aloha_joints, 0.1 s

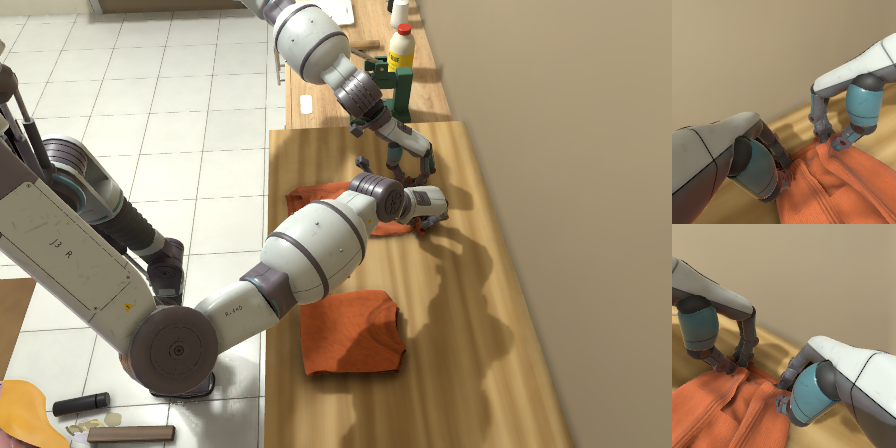R joints 45 32 -59 88 29 -46 49, 729 -48 21, 5 25 -97, 98 16 9, 2, tips 23 49 151, 30 70 153, 6 71 152. L joints 61 38 -83 88 29 -38 68, 726 62 22, 5 -25 -97, -98 16 -9, 1, tips 23 -50 150, 30 -71 153, 6 -73 152. Torso joints 569. Base. Camera 495 -731 922, 4 60 -80, 100 -7 0
[1.060, 0.655, -1.455, 1.544, 0.508, -0.663, 1.183, 0.01, 0.023, -0.050, 0.150, 0.030, -0.071, 0.153, 0.006, -0.073, 0.152, 0.792, 0.551, -1.036, 1.529, 0.504, -0.806, 0.851, 0.01, 0.023, 0.049, 0.151, 0.030, 0.070, 0.153, 0.006, 0.071, 0.152, 0.569, 0.000, 0.000, 0.000]

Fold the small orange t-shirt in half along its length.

[1.060, 0.656, -1.455, 1.545, 0.513, -0.663, 1.182, 0.00, 0.025, -0.068, 0.143, 0.029, -0.057, 0.148, 0.006, -0.067, 0.150, 0.791, 0.555, -1.035, 1.534, 0.506, -0.809, 0.852, 0.00, 0.025, 0.068, 0.143, 0.030, 0.056, 0.147, 0.006, 0.064, 0.150, 0.567, 0.000, 0.000, 0.000]
